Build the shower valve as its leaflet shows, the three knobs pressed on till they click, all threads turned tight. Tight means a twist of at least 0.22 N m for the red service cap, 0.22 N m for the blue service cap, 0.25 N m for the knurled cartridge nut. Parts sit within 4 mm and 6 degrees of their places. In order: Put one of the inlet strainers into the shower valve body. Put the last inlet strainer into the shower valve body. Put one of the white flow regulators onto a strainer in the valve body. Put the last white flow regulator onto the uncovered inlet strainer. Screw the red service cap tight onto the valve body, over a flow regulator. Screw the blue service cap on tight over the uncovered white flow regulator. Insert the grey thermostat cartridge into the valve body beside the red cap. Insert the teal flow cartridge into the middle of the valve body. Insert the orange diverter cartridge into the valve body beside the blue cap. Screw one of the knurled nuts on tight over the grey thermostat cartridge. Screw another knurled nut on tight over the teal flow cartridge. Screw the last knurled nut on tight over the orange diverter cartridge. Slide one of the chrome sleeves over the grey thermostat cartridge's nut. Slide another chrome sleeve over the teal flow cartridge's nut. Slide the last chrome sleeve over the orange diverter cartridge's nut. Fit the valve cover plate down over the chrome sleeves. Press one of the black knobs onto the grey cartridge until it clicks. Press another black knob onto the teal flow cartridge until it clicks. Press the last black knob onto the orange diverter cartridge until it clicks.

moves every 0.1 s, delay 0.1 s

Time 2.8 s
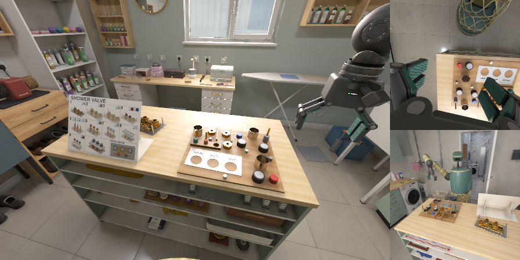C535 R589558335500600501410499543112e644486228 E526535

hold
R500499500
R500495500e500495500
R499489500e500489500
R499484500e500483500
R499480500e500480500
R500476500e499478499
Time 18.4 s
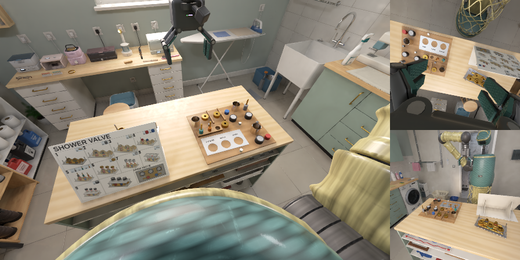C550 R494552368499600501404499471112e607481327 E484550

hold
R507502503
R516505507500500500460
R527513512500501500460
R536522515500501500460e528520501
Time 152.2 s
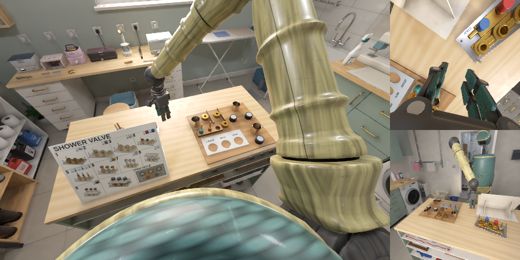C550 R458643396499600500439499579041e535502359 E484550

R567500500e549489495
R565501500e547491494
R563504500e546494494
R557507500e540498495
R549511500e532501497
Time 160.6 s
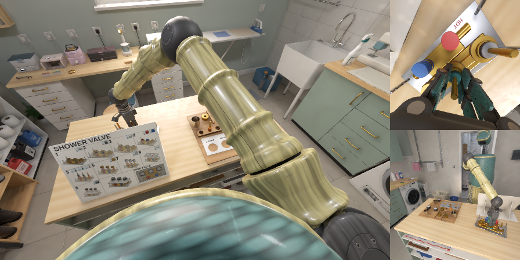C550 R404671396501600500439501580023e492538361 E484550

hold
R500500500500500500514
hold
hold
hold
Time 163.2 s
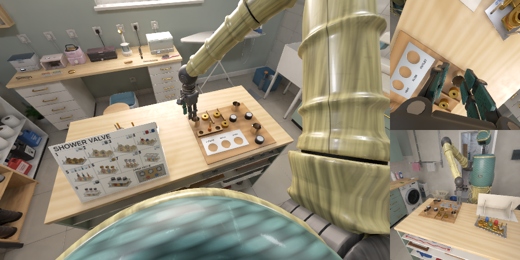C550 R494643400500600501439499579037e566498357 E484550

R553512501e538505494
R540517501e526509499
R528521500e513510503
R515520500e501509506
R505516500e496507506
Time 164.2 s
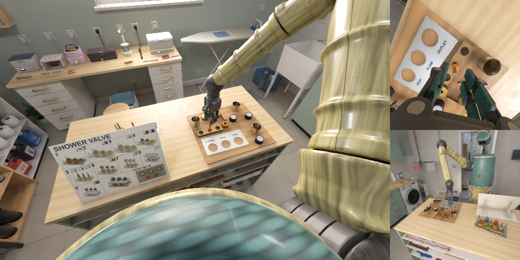C550 R521654402500600500439500579037e583502357 E484550

hold
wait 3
R499513500
R500526500e489515512
R500534500e487519515
R500533500e485520515
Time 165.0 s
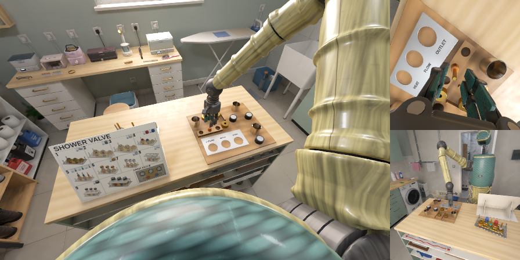C550 R521662402500600500439500579037e580505360 E484550

R500527500e487516512
R499520500501500500500e491512509
R499511499
hold
hold
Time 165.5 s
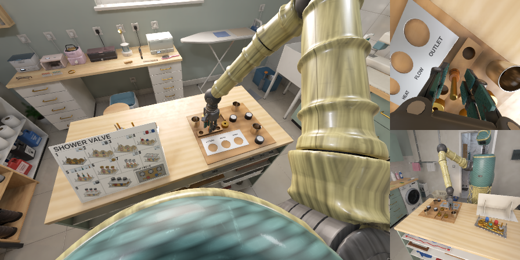C550 R521673402500600500439500579037e575513365 E484550

R500499500500500500476
hold
hold
hold
hold
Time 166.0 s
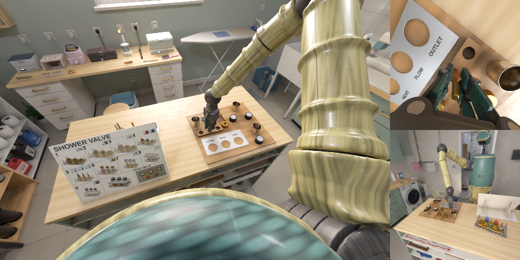C550 R521673402500600500439500579019e575513366 E484550

hold
R499489499500500500492
R497477499
R489465499e507481487
R478461499e501481488
R462465500e486484493
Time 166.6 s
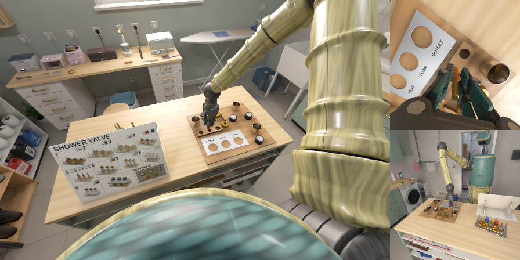C550 R518662401499600500439499579018e576508362 E484550

R447474500e470490499
R437485500e458497504
R432493499e452503507
R432497499e450507508
R432499499e450509507
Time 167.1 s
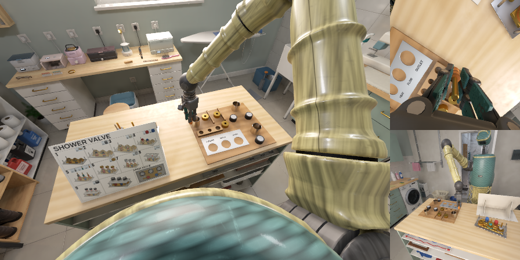C550 R488652401500600500439500579018e560503362 E484550

R432500500e450511505
R431501499e451514504
R431500499501500500500e451515502
R434500499e453515500
R439502499e457517500
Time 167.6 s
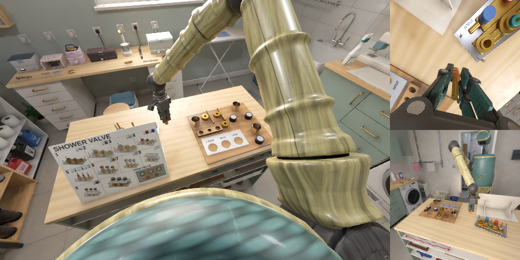C550 R451652399501600500439501579018e532510364 E484550

R446504500e461518499
R456507500e467518499
R466509500e475517500
R479512500
R490512500
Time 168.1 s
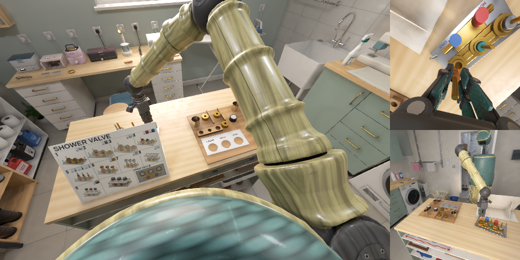C550 R426656398501600500439501579018e513520363 E484550

R497507500
hold
hold
hold
hold
hold
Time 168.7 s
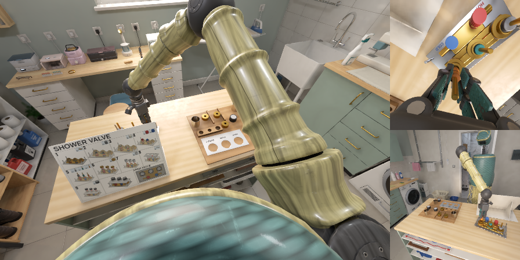C550 R425659398500600500439500579018e510522363 E484550

hold
R501500500
hold
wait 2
R501505500500500501500
R501509500
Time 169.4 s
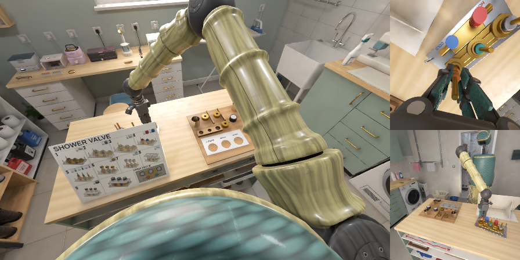C550 R425659399500600500439500579018e510522363 E484550

R501511500500500501500
R500511500
R499512500
R500514500
R500518500e497513504
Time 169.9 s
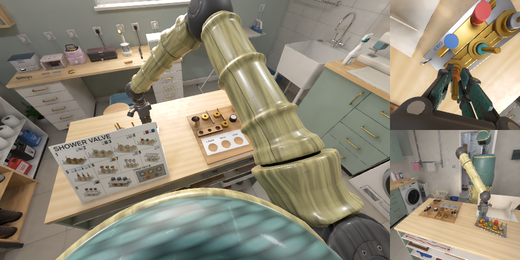C550 R425664399499600500439499579018e509526365 E484550

R500519500
R500513500
hold
hold
R500502500500500500515
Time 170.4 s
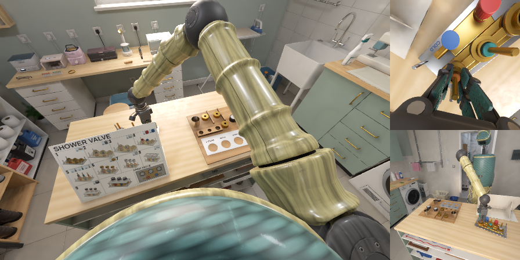C550 R425671399499600500439499580018e507531366 E484550

hold
hold
hold
R501502499
hold
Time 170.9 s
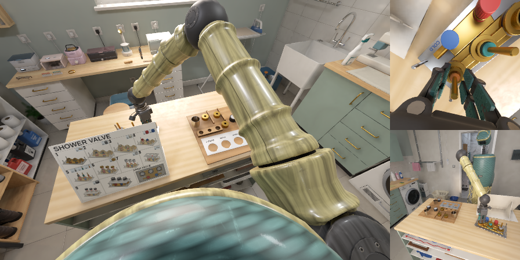C550 R425671399499600500439499580033e507531366 E484550

hold
R501491499
R502478499500499500500
R506461501500495500500e517476497
R512453503500489500532e528474499
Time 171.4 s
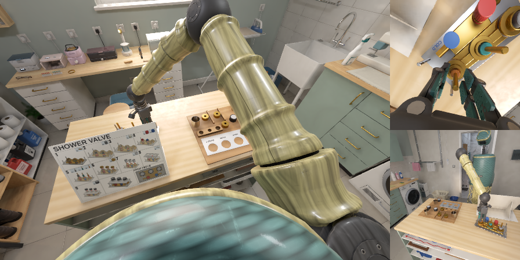C550 R426665399499600500438499579033e509527365 E484550

R524454508500479500500e540476502
R535461512499470500500e548483505
R541473514499464499500e553494509
R541484514500463499500e552502510
R542493514500462499500
